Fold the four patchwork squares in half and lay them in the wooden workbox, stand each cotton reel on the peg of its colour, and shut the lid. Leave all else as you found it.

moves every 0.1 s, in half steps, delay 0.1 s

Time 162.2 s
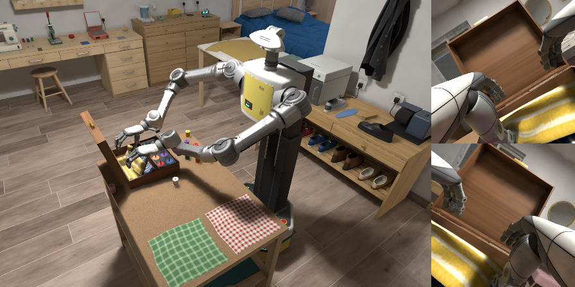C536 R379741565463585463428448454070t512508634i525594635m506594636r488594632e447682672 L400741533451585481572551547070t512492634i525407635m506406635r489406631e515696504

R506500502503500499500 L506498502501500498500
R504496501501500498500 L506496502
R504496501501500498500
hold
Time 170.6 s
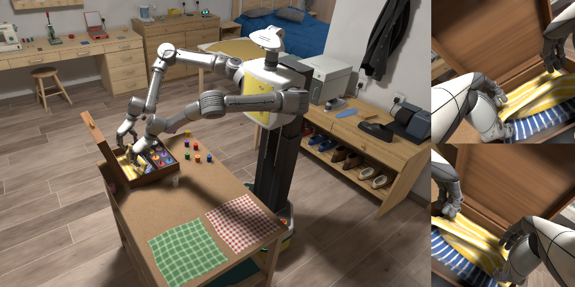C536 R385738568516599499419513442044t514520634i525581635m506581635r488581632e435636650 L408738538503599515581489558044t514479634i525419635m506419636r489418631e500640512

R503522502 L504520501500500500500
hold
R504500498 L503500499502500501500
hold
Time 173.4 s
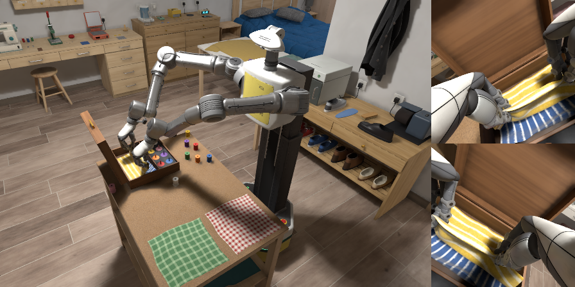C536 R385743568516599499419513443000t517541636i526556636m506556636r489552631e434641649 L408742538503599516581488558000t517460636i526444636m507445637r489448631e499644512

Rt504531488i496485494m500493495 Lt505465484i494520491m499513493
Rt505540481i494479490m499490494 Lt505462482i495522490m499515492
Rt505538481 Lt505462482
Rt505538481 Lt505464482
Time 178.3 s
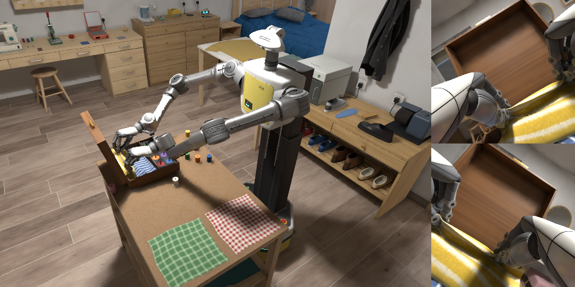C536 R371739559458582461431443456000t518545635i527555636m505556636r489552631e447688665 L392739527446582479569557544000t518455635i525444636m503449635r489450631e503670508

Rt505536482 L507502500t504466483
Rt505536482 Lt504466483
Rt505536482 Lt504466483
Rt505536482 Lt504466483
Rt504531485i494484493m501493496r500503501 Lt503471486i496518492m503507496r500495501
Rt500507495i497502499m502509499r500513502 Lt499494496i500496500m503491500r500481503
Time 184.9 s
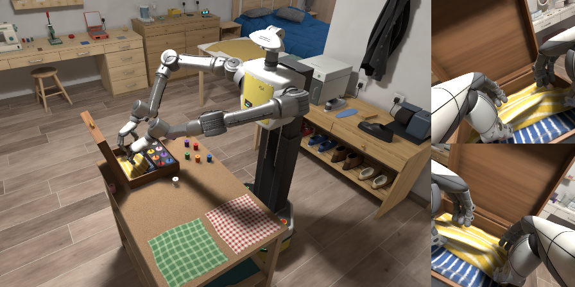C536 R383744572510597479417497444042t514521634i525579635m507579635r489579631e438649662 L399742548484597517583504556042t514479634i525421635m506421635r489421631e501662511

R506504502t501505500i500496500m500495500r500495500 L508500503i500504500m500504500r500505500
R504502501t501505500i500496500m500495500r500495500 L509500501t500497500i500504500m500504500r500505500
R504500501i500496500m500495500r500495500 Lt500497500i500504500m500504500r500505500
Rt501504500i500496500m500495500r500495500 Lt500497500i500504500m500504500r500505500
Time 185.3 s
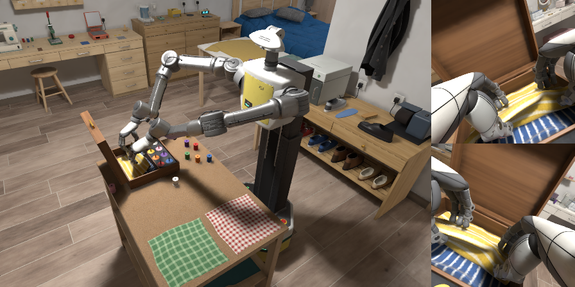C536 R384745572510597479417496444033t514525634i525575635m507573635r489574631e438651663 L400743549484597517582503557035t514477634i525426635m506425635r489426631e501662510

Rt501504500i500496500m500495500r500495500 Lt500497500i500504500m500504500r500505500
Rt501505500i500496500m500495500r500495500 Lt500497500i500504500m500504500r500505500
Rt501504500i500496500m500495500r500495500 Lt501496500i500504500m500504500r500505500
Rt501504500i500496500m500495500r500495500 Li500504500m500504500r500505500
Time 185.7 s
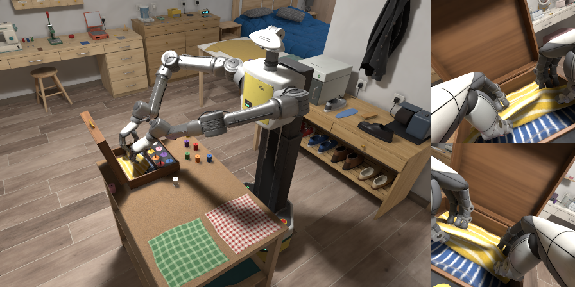C536 R384745572510597479417496444021t515531634i525569635m507566635r489567631e438651663 L400743549484597517582503557026t515473634i525431635m506431635r489433631e501662510

Rt501504500i500496500m500495500r500495500 Lt501496500i500505500m500504500r500505500
Rt501504500i500496500m500495500r500495500 Li500505500m500504500r500505500
Rt501504500i500496500m500495500r500495500 Lt501496500i500505500m500504500r500505500
Rt501504500i500496500m500495500r500494500 Li500505500m500504500r500505500
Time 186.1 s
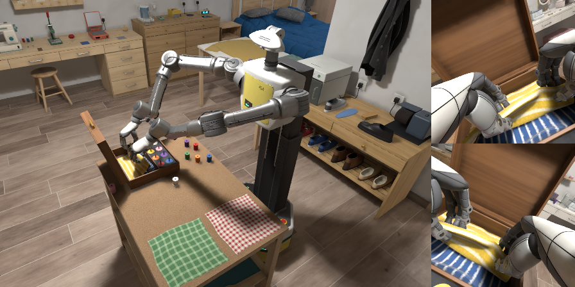C536 R384745572510597479417496444010t516536634i525564635m507560636r489560632e438651663 L400743549484597517582503557016t515469634i525437635m506436635r489440631e501662510

Rt501504500i500496500m500494500r500494500 Lt501496500i500505500m500504500r500505500
Rt501504500i500495500m500494500r500494500 Lt501496501i500505500m500505500r500505500
Rt501504500i500495500m500495500 Li500506500m500505500r500505500
Rt501504500i500495500 Lt501496500i500506499m500505500
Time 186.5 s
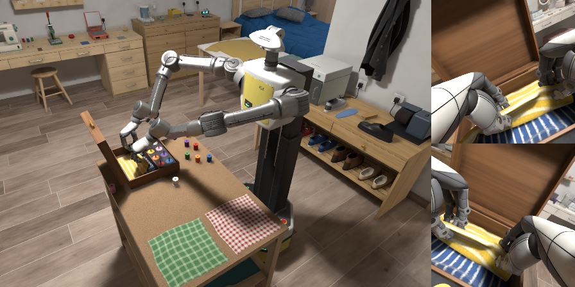C536 R384745572510597479417496444001t517540634i525560635m507554636r489554632e438651663 L400743549484597517582503557008t516465634i525442636m506440635r489445631e501662510

Rt501506500i500494500 Lt501494500i500506499m500505500
Rt501507500i500494499 Lt501494500m500505500
Rt501508499 Lt501493500m500504500
Rt502515495i498492497m499494497 Lt501491498i499505499m500502499
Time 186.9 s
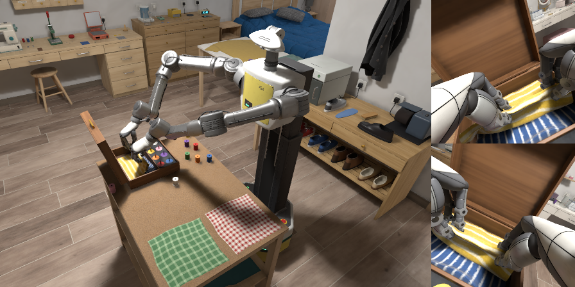C536 R384745572510597479417496444000t517540636i526555636m507554637r489552632e438651663 L400743549484597517582503557000t516462635i526447636m506446636r489448632e501662510

Rt503528488i495485494m499490494 Lt503478492i497511495m500507496
Rt505538481i494479490m498487492 Lt504466485i494518492m499511494
Rt505537481 Lt505463482i493520490m499513493
Rt505537482 Lt505463482
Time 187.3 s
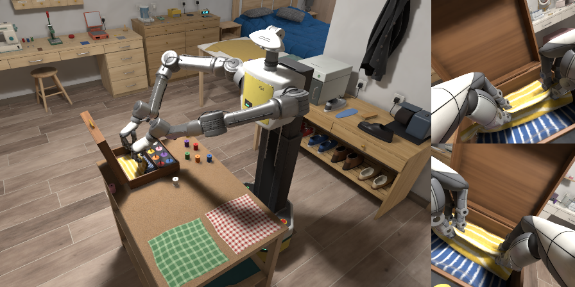C536 R384745572510597479417496444000t517543635i524554636m509554637r489552632e438651663 L400743549484597517582503557000t517459635i527447635m507445637r489448631e501662510

Rt505536482 Lt505464482
Rt505536482m496487493 Lt505464483
Rt505536482 Lt504465483
R503492499t505536482 L503492499499500502500t504465483
R500482500498500503500t505536482 L503482499498500503500t504465483
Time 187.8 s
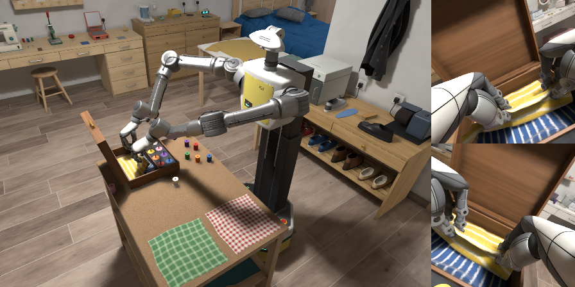C536 R384745572510597479417496444000t517543635i524555636m509554637r489552632e438651663 L400743549484597517582503557000t517459635i526447635m510444637r489448631e501662510

R500470500497500508500t505536482 L501470498496500507500t504465483e495482504
R501458498495500511500t505536482 L501460498493500510500t504465483
R501448498492500512500t505536482 L499448497492500512500t504465483
R499436497491502513500t505536482 L499438497492502512500t504465483
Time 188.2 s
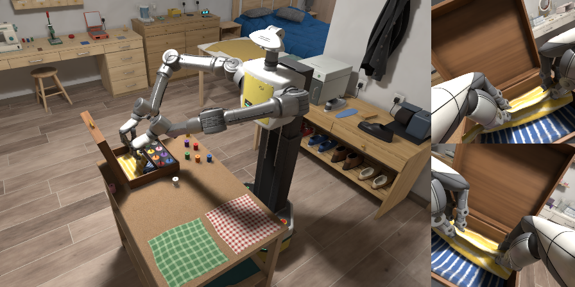C536 R383739572504597476418490444000t517543635i524554636m509554637r489552632e439650666 L399736548479597513582510556000t517459635i526447635m510444637r489448631e501658509

R501432496491502513500t505536482 L499432494492502512500t504465483
R499428494492500512500t505536482 L500432493492500512500t504465483e500462493
R499430494492500512500t505536482 L502432494492500512500t504465483e499462494
R502428494492500512500t505536482 L500430493492502512500t504465483e501462491
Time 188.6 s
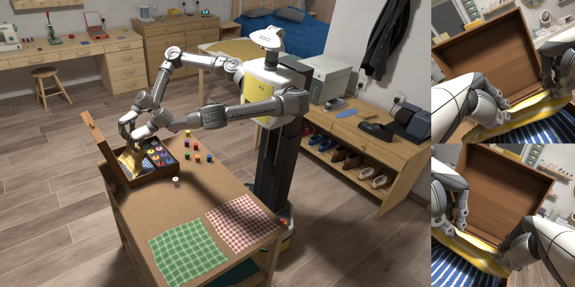C536 R382724571496596471419480445000t517543635i524554636m509554637r489552632e442648672 L398723547471595507581520555000t517459635i526447635m509444637r489448631e501651506

R503430495492500512500t505537482 L502430494492502512500t504465483e503462492
R503428492492500512500t505537482 L503430492493500510500t504465483e504460493
R503434492494500508500t505537482 L504436491494500508500t504465483e504464493
R503440492494500505500t505537482 L504442491496500507500t504465483
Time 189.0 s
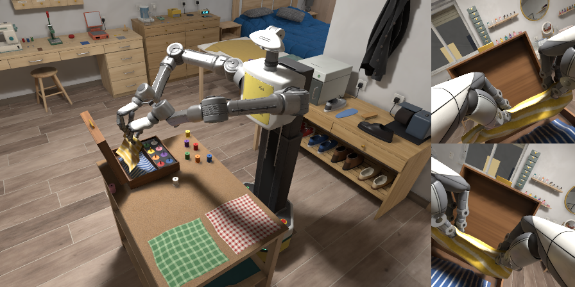C536 R382710570488593466421470447000t517542635i524554636m509554637r489552632e444644676 L398709546464593502579530553000t517459635i526447635m509444637r489448631e502642504

R503452492495500504500t505537482 L503452492496500507500t504465483
R505468496497500505500t505537482 L505468496t504465483
R504476498t505537482 L502478497t504465483
Rt505537482 L504488498t504465483
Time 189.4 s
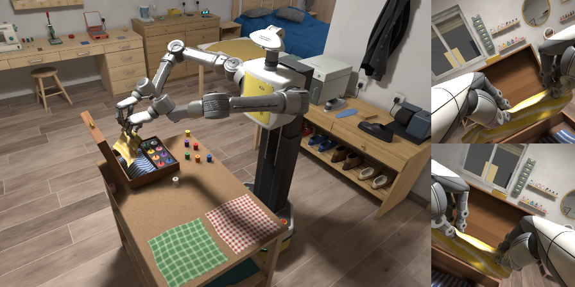C536 R382701568485592463422466448000t517542635i524554636m509554637r489552632e445641678 L397700544460592500578534552000t517459635i526447635m509444637r489448631e503636502

Rt505537482 Lt504465483
Rt505537482 Lt504465483
Rt505537482 Lt504465483
R503498499t505537482 Lt504465483
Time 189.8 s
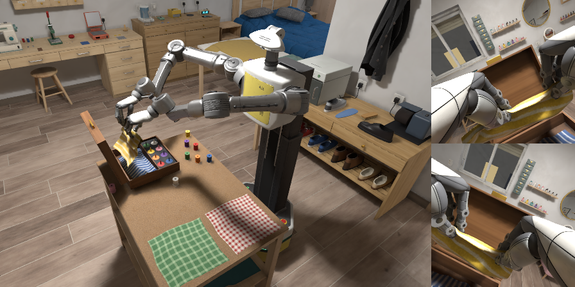C536 R382701568485592463422466448000t517542635i524554636m509554637r489552632e445640678 L397699544461592500578534552000t517459635i526447635m509444637r489448631e503635502

Rt505537482 Lt504465483
Rt505537482 Lt504465483
Rt505537482 Lt504465483
R507498497t505537482 L507498497499500502500t504465483
R519498493t505537482 L519498493t504465483
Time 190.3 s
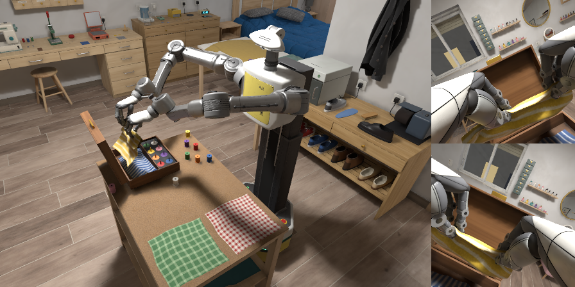C536 R382701568485592463422466448000t517542635i524554636m509554637r489552632e445640678 L397699544461592500578534552000t517459635i526447635m509444637r489448631e503635502

R533496486499500502500t505537482e498504496 L533498486498502503500t504465483
R551496479497500505500t505537482e498508499 L551498479498502506500t504465483e517492461
R566498474497500505500t505537482 L567500473498500506500t504465483e523490452
R579498469497500505500t505537482 L580500467497500505500t504465483e530492441
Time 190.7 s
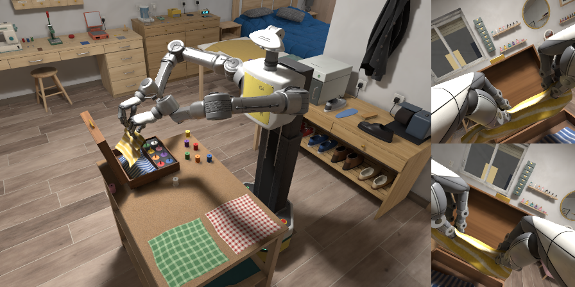C536 R386701566484591462422465448000t517542635i524554636m509554637r489552632e445641678 L402699542459591499578536551000t517459635i526447635m509444637r489448631e506634496

R590500467497500505500t505537482 L591500465497500505500t504465483e534492439
R594500465497500505500t505537482 L594500465497500505500t504465483e537488443
R595500467497500505500t505537482 L596502466497500505500t504465483e537492445
R595504470497500505500t505537482 L595506470496500502500t504465483e537498445
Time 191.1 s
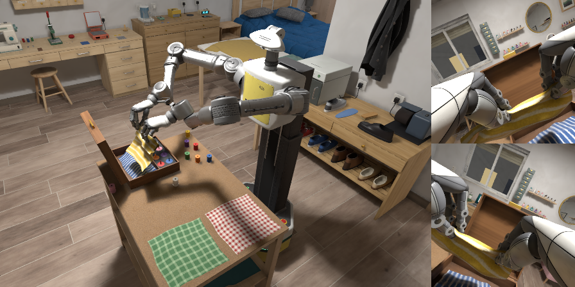C536 R402701560480590460423460449000t517542635i524554636m509554637r489552632e444644677 L418699536454589498576540551000t517459635i526447635m509444637r489448631e513631483

R596506473497500505500t505537482 L597508471496500502500t504465483e536502450
R597508474498500503500t505537482 L597510474496500502500t504465483e535504456
R598512477498500503500t505537482 L597512474497500505500t504465483e533508462
R597514479498498503500t505537482 L596516476t504465483e532512464
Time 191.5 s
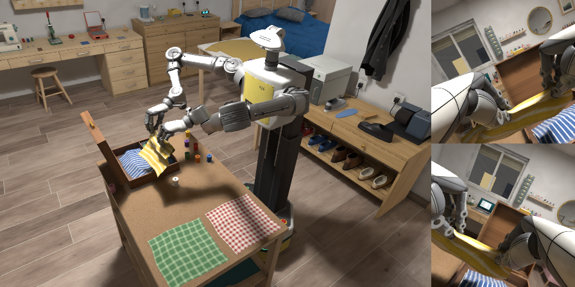C536 R424702553477588458425456451000t517542635i524554636m509554637r489552632e442650672 L440701529451587495575544549000t517459635i526447635m509444637r489448631e521631473

R595518477498498503500t505537482 L597520479496500502500t504465483e530516463
R595520477499500504500t505537482 L597522479496500502500t504465483e530526467
R595524477499500504500t505537482 L595524477t504465483e531530468
R593526476t505537482 L593528474499500502500t504465483e544556457
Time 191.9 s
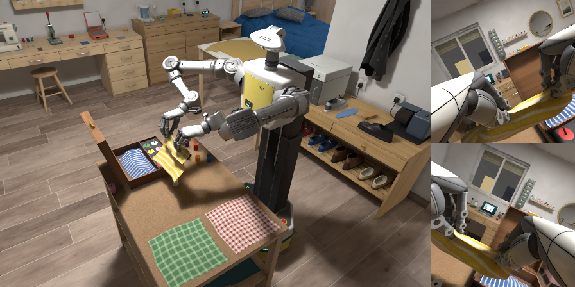C536 R444706548474586456426453452000t517542635i524554636m509554637r489552632e438662661 L460705524448585494573548548000t517459635i526447635m509444637r489448631e527634465

R590530474499500502500t505537482 L591532472t504465483e550566454
R585540471t505537482 L588542470t504465483e560586451
R581550470t505537482 L579552469t504465483e576606452
R571560471t505537482 L569564469t504465483e584612458
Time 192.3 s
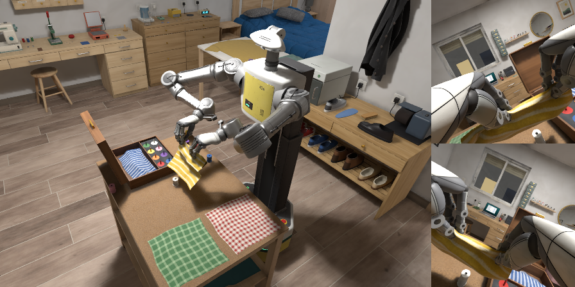C536 R460711543473585455427452452000t517542635i524554636m509554637r489552632e438678644 L476710519447585493573549548000t517459635i526447635m509444637r489448631e537647456

R560568473t505537482 L561572471t504465483e585600468
R552578477t505537482 L553578475t504465483e585594478
R546582485t505537482 L545582484t504465483e572582486
R537580496504500493500t505537482 L535580495503500495500t504465483e546560497
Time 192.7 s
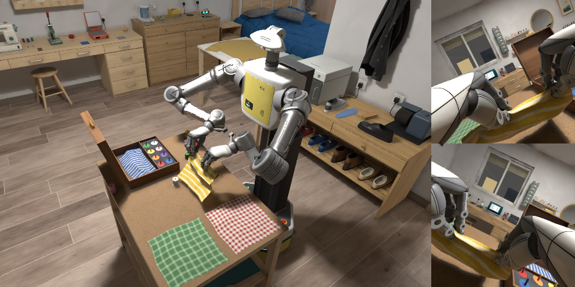C536 R475727537473585456427452452000t517542635i524554636m509554637r489552632e443694631 L491726513448585493573549548000t517459635i526447635m509444637r489448631e554669448

R524570504509498487500t505537482 L524570504508500488500t504465483e521532502
R513552506511498481500t505537482 L513552506512500482500t504465483e510506500
R505538506513500477500t505537482 L507536504516500477500t504465483e506486495
R504528505517500475500t505537482 L505526503517500475500t504465483
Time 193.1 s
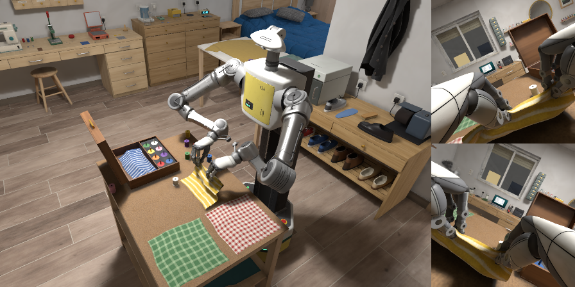C536 R481742536480589460424460449000t517542635i524554636m509554637r489552632e448701630 L496741512454589497576541550000t517459635i526447635m509444637r489448631e561678448

R504522505517500475500t505537482 L503520502517500475500t504465483
R503514502515500478500t505537482 L502514501515500478500t504465483
R502510501511500483500t505537482 L502506501511500483500t504465483
R499506502509500487500t505536482 L502502501507500486500t504465483
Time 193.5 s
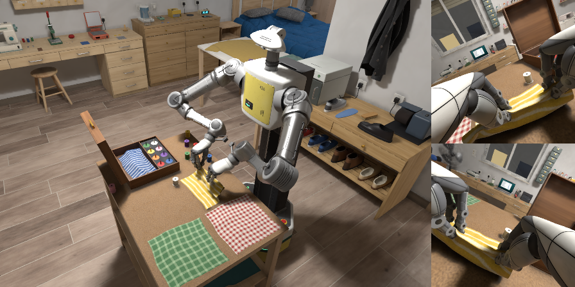C536 R482747537496595470418480446000t517543635i524554636m509554637r489552632e447700631 L497747513470595508582521554000t517458635i526447635m509444637r489448631e562674446

R499502502506500492500t505536482 L500500500504500491500t504465483e493478496
Rt505536482 Lt504465483
Rt505536482 L502498501501500498500t504465483
R502498501500500500500t505536482 Lt504465483
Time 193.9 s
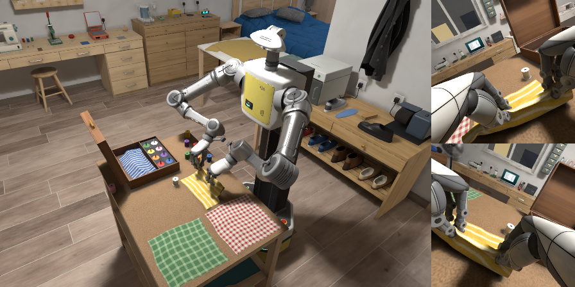C536 R482749537502597475417488445000t517543635i524554636m509554637r489552632e446699632 L498747513477597512583513554000t517458635i526447635m509444637r489448631e561670446

Rt505536482 L502498501t504465483
Rt504535483i496481491m497488493 Lt504466484i494519491m496513493
Rt502521490i498491496m497496496r500506500 Lt502479491i497509496m497505496r499493501
Rt499500497i500507499m497512500r500514500 Lt499500498i500492500m498491498r499486500
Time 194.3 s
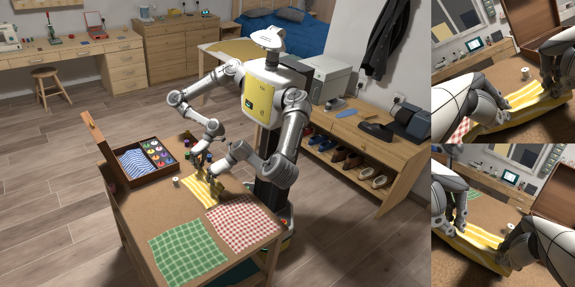C536 R482749537502597475417488445000t517543635i524555636m509554637r489552632e446699632 L498747513477597512583513555000t517458635i526446636m508445637r489448631e561670445

Rt498487499i500515500m498516499r500517501 Lt498512499i499488499m499486499r500483501
Rt498485500i500517500m499517500r500511500 Lt497515500i500483499m499486499r500490499
Rt498486501i500512500m499509499r500508500 Li499486500m500490500r500492499
Rt499495501i500504500r500504499 Lt499505501i500493501
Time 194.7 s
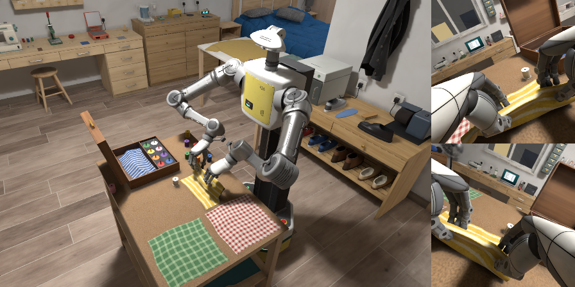C536 R482749537502597475417488445018t516534634i524568636m507569636r489568632e446699632 L498747513477597512583513555017t516466633i525435635m506432635r489432632e561670445

Lt500500501m500499501
Rt500501500 Li500501500
Lt500499500
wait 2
R500496500m501499500 L502496501
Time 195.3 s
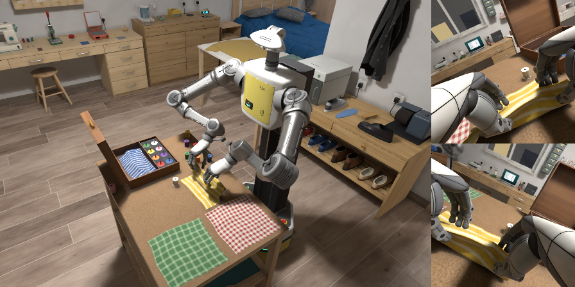C536 R482749537502597475417488445026t515529634i524572636m506572635r489572631e446699632 L498747513477597512583513555026t515470634i525428635m506428636r488428631e561670445

R498486499 L500488500
R497476498500498500500 L497476498499502502500
R495464497502494501500 L496466495497504501500
R495458494502490504500e480462491 L498462492496508499500e505456489
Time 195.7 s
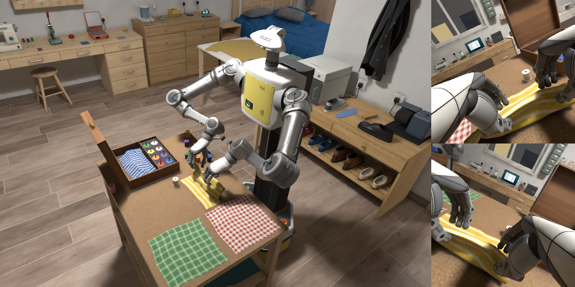C536 R482746537502597475417488445026t515529634i524572636m507571635r489572631e445698632 L497745513477597512583513554026t515470634i525428635m506428636r488428631e562669445

R496460488503482507500 L500464486494516498500e515446486
R496468481503474507500 L502470479491520499500e521448487
R493476471502472508500 L502478475491522499500e529450486
R490484464502472508500 L501482474493522500500e533454486
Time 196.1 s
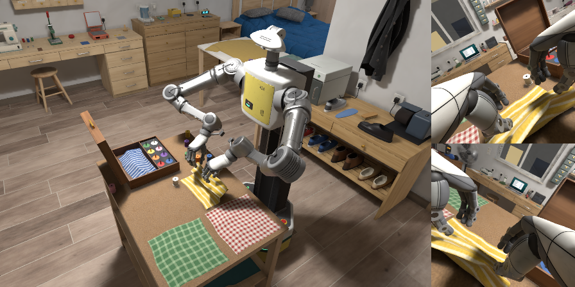C536 R480738533502597477427486433026t515529634i524572636m507571635r489572631e441689629 L497737509479597509589515543026t515470634i525428635m506429636r488428631e564659442

R491490460502472508500 L499486470493522500500e534460489
R494492455500472510500 L499490470493522500500e531460490
R495492451499472509500 L499490470493522500500e533462491
R495494451499474509500 L499492470493520500500
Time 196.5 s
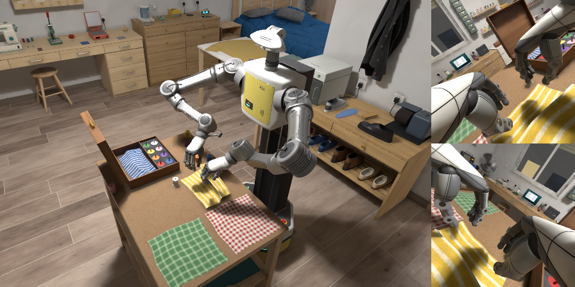C536 R478736525500598479441483421026t515529634i524572636m507571635r489572631e438681625 L497735503481598507594517529026t515470634i525428635m506429636r488428631e571650440

R498494453500474507500 L499494470493520500500
R503498453500472507500 L499498473492518502500
R507506454497472508500 L500504476492516502500
R510514456496474509500e504498469 L499510477492514502500
